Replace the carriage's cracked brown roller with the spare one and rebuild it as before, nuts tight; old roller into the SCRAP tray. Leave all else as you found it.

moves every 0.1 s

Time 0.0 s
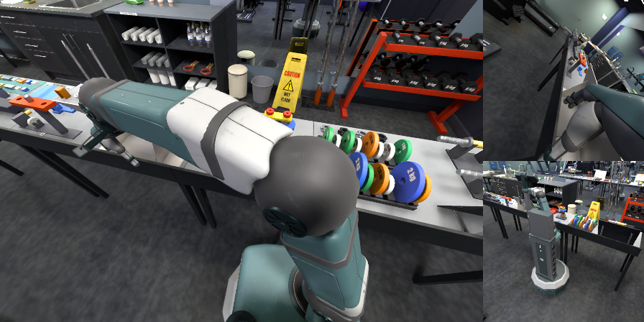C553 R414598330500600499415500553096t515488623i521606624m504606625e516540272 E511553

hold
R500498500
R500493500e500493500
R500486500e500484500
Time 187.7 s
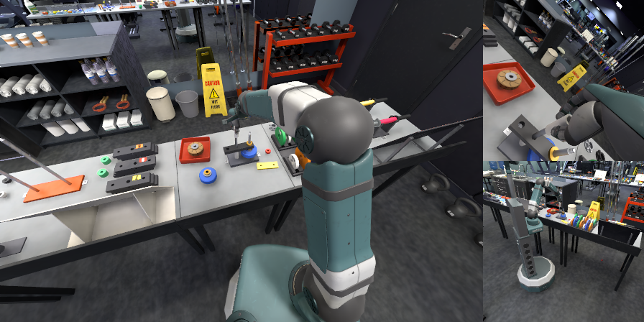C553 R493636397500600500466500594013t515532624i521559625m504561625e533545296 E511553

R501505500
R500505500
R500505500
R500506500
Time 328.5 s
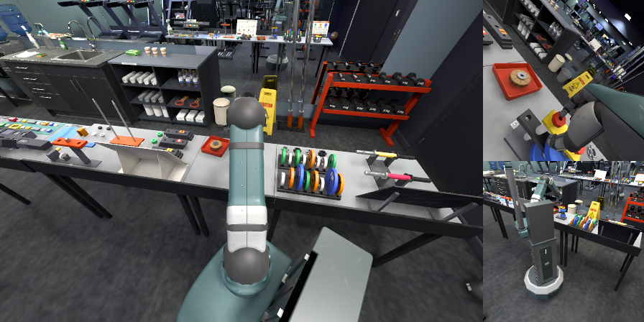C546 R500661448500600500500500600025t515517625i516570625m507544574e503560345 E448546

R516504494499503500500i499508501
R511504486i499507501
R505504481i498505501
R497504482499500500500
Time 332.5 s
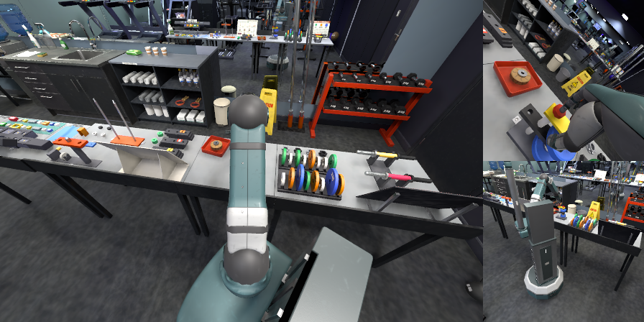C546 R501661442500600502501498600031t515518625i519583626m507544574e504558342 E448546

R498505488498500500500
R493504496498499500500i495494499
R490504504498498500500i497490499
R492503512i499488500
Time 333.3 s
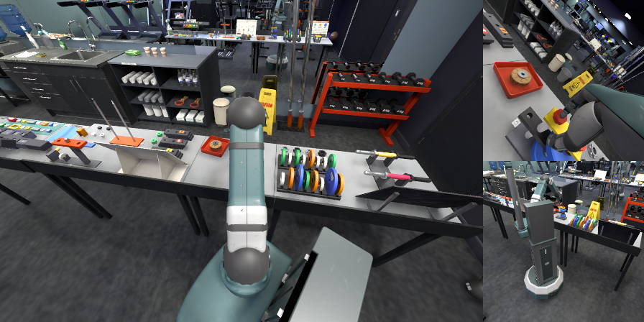C546 R499662447500600500499500600023t515517625i515568624m507544574e503560345 E448546

R503502502i500507501
R502502502i500510501
Ri499512501
Ri499513501
Ri499515502
R502502502i498516502
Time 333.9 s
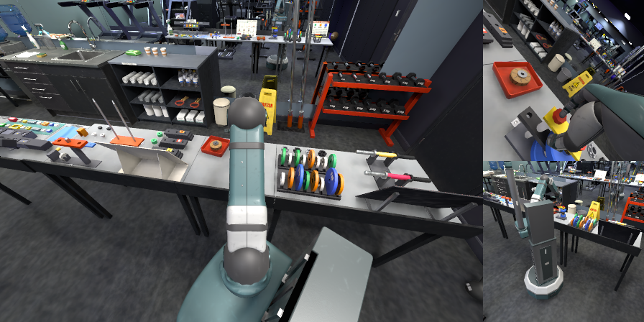C546 R500662447500600500500500600024t515518625i516568624m507544574e503560345 E448546

R507502501499502500500i498518501
R512502499499503501500i498519501
R513503492i497519501
R511503486i497519500
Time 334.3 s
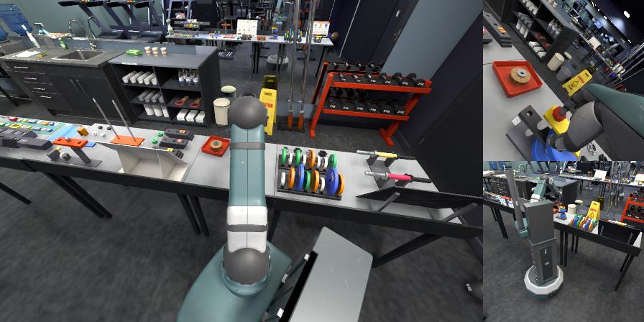C546 R501662445500600500501500600027t515518625i518575625m507544574e505559344 E448546

R506503485500500500500i494516500
R500503489i494508499
R494503497499499500500i494501499
R491503506499498500500i495495500
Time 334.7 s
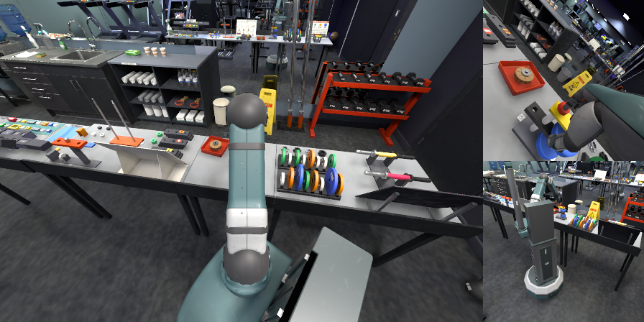C546 R499662441500600501499499600035t515517625i513591625m507544574e503557341 E448546

R493502513i498492500
R496503518i500493501
R499504517499501500500i500496500
R504504514i500502500
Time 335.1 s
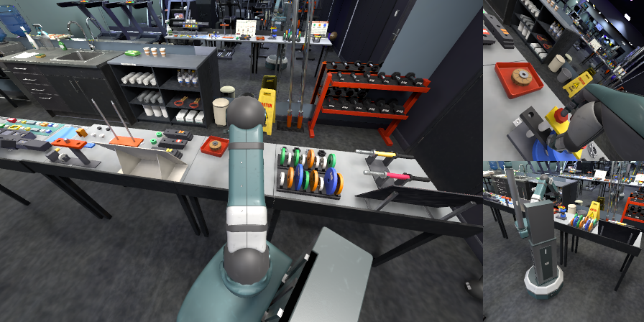C546 R498662446500600501499499600025t515517625i514571625m507544574e503560345 E448546

R509504506499502500500i499508501
R513504497499503500500i499513502
R514503489i498516502
R511504483i497515501
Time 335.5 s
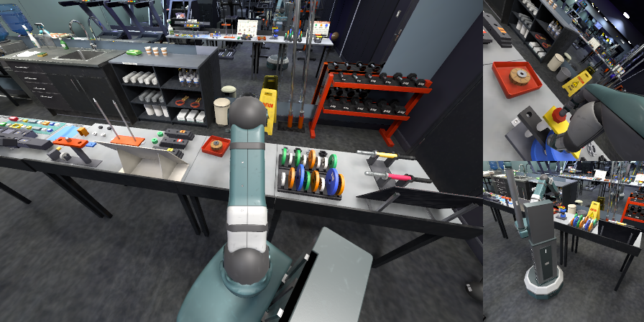C546 R501661445500600501501499600026t515518625i517574626m507544574e505559344 E448546

R506505484i496512500
R500505488499500501500i496505500
R495504496499499500500i496498500
R491504504498499500500i496493500
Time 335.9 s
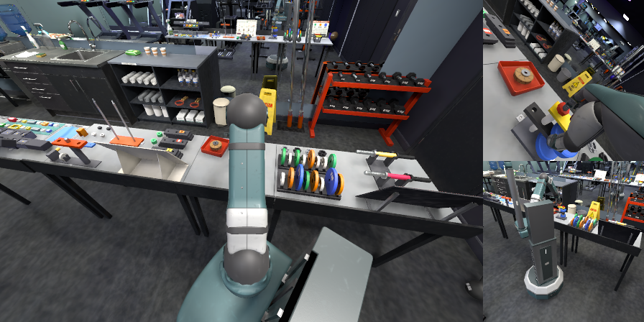C546 R499662441500600501499499600034t515517625i514589626m507544574e503557341 E448546

R492504512498499500500i499490500
R495503517i501490500
R499504517499500500500i501494500
R504504513499502500500
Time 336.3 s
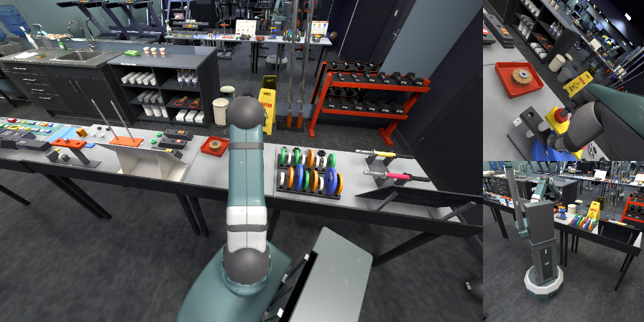C546 R498662447500600500499500600024t515517625i514569625m507544574e502560345 E448546

R509504504
R513504496500503500500i499511501
R514504489i499513501
R511504483i497513501
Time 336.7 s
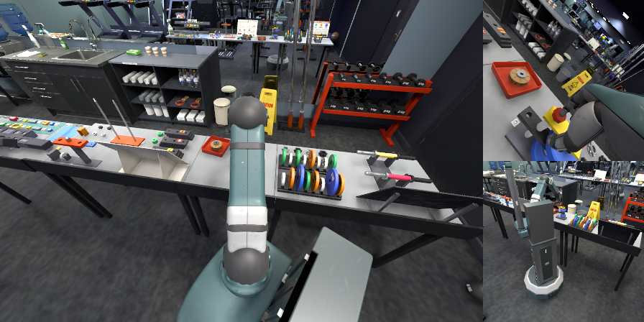C546 R501662445500600501501499600026t515518625i518573625m507544574e505559344 E448546

R506504483i497510501
R500504487498500500500
R495504496498499500500i496497500
R491504504498498500500i496491500
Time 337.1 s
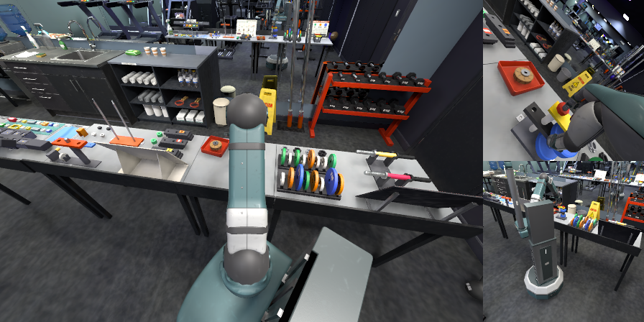C546 R499662441500600501499499600034t515517625i515588625m507544574e503557341 E448546

R491503511i498489500
R495503516i501490500
R499504514499501500500i501493499
R504504509
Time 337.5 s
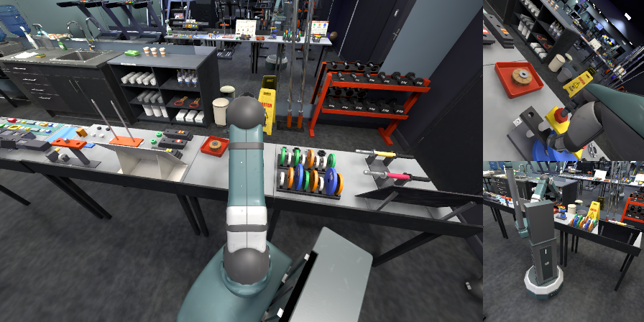C546 R498662446500600501499499600025t515517625i514571624m507544574e503560344 E448546

R504500504499501500500i500504500
R503495501i500507501
R503494501i499508502
R502497500i499508501
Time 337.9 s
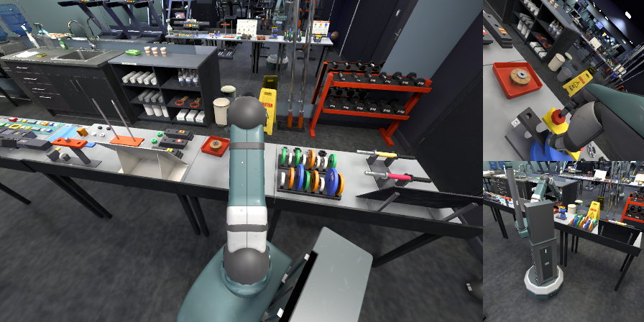C546 R500661447500600500500500600027t515518625i515575625m507544574e503560344 E448546

Ri500502501
Ri501500500
hold
hold
R499500509
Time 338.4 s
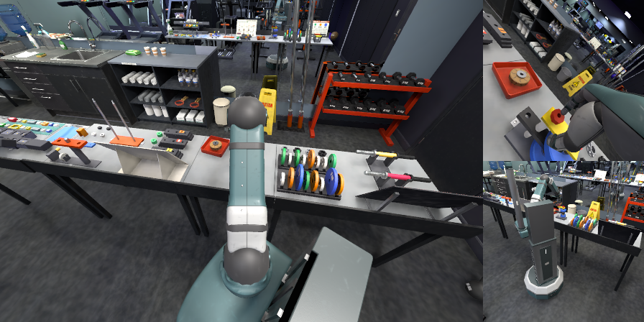C546 R500661447500600500500500600028t515517625i515577625m507544574e503560344 E448546

R498501517
R498505514
R499509506
R500508499
